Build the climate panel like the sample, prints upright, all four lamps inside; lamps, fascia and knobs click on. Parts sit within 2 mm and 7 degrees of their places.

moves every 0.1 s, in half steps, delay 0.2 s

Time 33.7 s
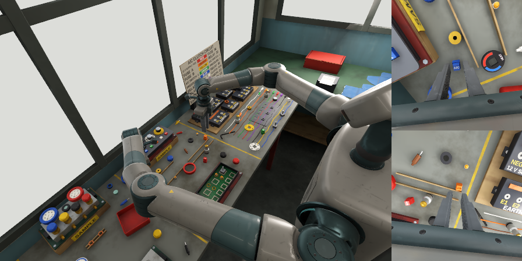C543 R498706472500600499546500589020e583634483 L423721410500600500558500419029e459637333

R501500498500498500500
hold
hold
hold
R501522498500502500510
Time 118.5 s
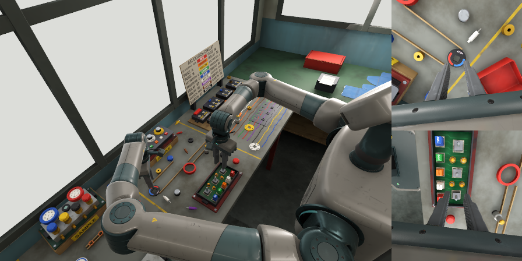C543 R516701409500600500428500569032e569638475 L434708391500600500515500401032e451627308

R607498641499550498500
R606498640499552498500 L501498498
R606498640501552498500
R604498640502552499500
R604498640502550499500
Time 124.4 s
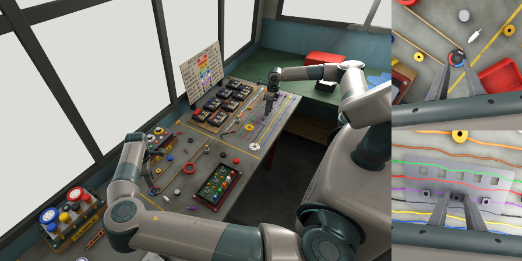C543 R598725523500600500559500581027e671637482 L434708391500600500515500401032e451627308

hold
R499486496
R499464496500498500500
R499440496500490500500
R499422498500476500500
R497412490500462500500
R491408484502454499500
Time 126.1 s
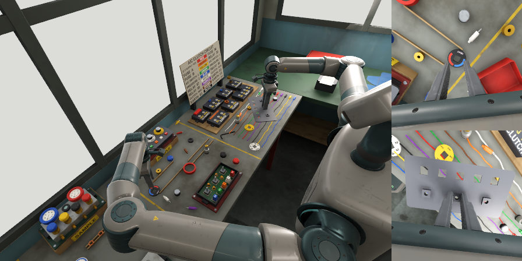C543 R584699504500600500493500600017e668633484 L434708391500600500515500401032e451627308

R441496415500448500500
R441496415500446500500e439502520
R441496415500446500500
R441498415500446500500
R441498415498446501500
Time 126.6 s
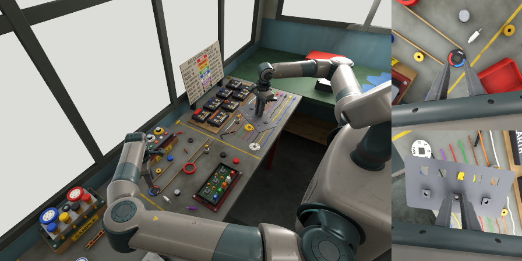C543 R572699487500600501458499591017e658634487 L434708391500600500515500401032e451627308

R441498415498446501500
R441496415498448501500
R441496413500448500500
R441496415500448500500e402504508
R441498415500446500500e402500506
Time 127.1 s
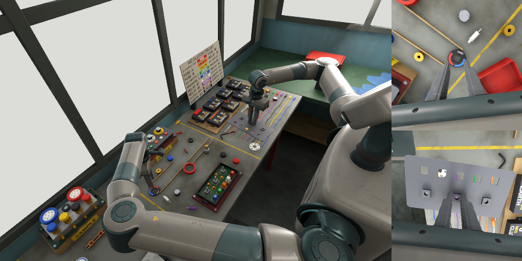C543 R560699471500600500427500568017e643635491 L434708391500600500515500401032e451627308

R441498415500446500500
R441498415500446500500
R443496415500446500500
R443496415500446500500
R441496415498448501500
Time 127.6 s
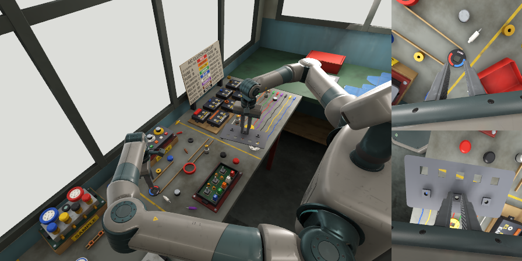C543 R548699454500600500407500537017e624636492 L434708391500600500515500401032e451627308

R441498415498448501500
R441498415498448501500
R441498415501446502500
R441498415501446502500e395500469
R444498417501446502500
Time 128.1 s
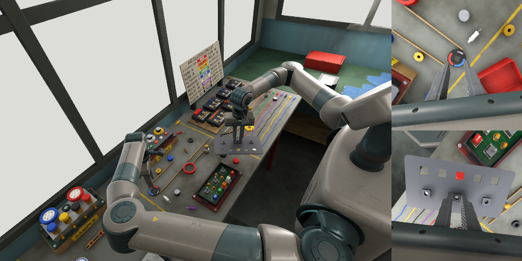C543 R536699437500600500400500500017e603637489 L434708391500600500515500401032e451627308

R444496417500448500500
R444496417498448501500
R442496417498448501500
R442498417498446501500
R442502417501446502500
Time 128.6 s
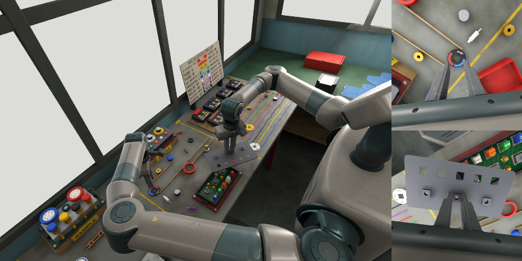C543 R524699421500600500407500464017e582637482 L434708391500600500515500401032e451627308

R444506417501446502500
R448514422501448502500
R455524432500454500500
R466534448500462500500
R477540465500474500500
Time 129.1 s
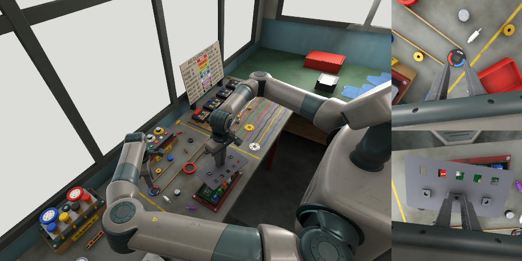C543 R512700404500600500427500432017e564638471 L434708391500600500515500401032e451627308

R490534480499484502500
R495522491
hold
R502500499500500500500
hold
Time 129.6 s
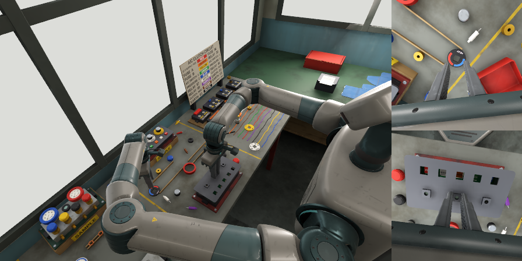C543 R507707397500600500441500419017e557643466 L434708391500600500515500401032e451627308

hold
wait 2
R504498501
R505498503
hold
hold
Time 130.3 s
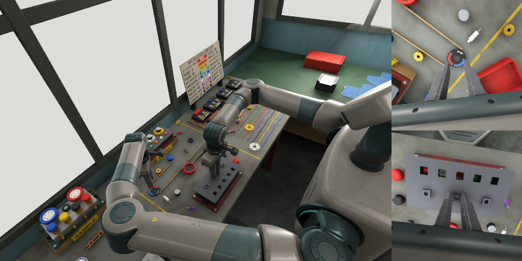C543 R507707397500600500441500419017e557643466 L434708391500600500515500401032e451627308

hold
hold
R502504499
R500510500499500498500
R500516500
R502516499
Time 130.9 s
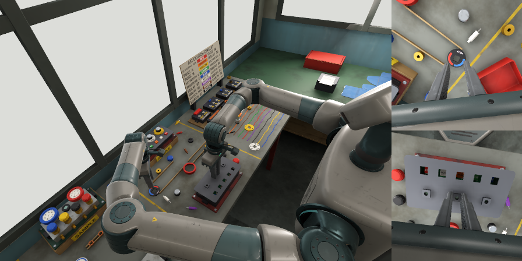C543 R507708397500600500441500419017e557643466 L434708391500600500515500401032e451627308

R502518499
R504518499
R502518499
R504516499
R502514499
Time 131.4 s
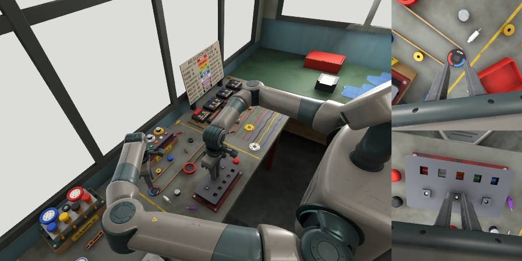C543 R507712397501600500441500419017e557645466 L434708391500600500515500401032e451627308

R502514499
R502516499
R502518499
R504520499
R504524499
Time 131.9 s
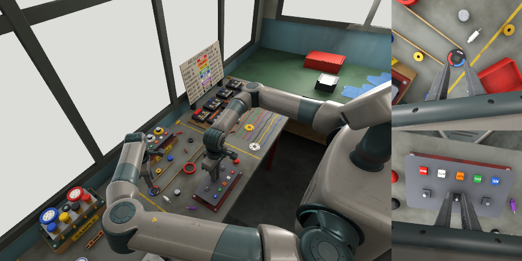C543 R507715397501600500441500419018e557648465 L434708391500600500515500401032e451627308

R504528501
R504532501
R504532499500500500500
R504530499
R504522499
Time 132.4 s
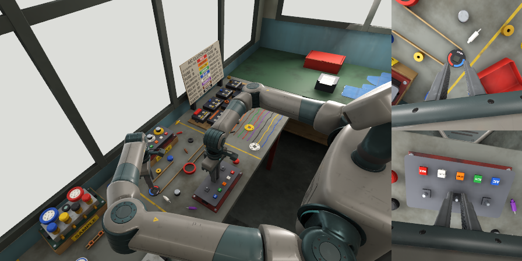C543 R507716397500600500441500419018e557648465 L435708390500600500515500401032e451627308

R504510499
R504502499
R504494499
hold
hold
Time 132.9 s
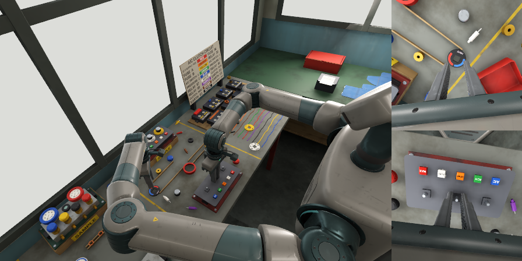C543 R507716397500600500441500419017e557648465 L434709391500600500515500401032e451627308

hold
hold
hold
R504494499499500498526 L504498499500500500536
hold
hold
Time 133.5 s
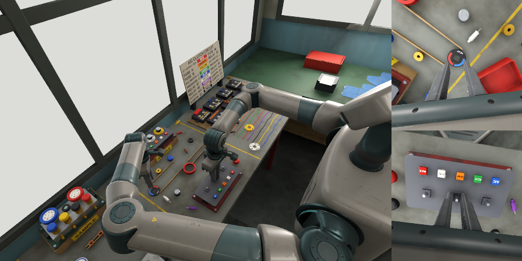C543 R507716397500600500441500419017e557648465 L434708391500600500515500401032e451627308

hold
R502496501
R505474503
R511450509500498500500e505462511
R532426530501494502500e528450529
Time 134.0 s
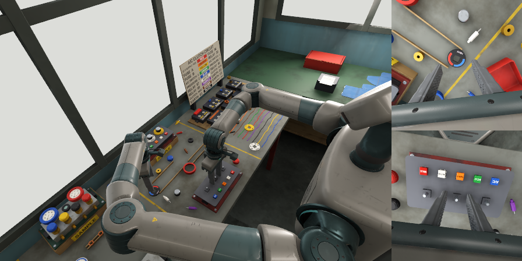C543 R507715397501600500441500419043e557648465 L434708391500600500515500401068e451627308

R558418554501490502500e557446550
R588434585500488500500e597460573
R611458607500486500500e629474585
R625482619499484498500e655488587
R629494624500484500500e672494580
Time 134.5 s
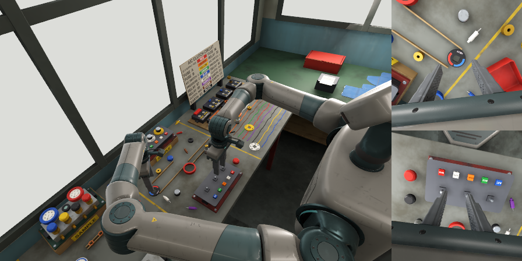C543 R514702404500600500444500417043e565639472 L434708390500600500515500401068e451627308

R629496624500484500500e683494569
R631498624500484500500e697496558
R631500624499484498500e700492543
R628504621501484498500
R617512611502486499500
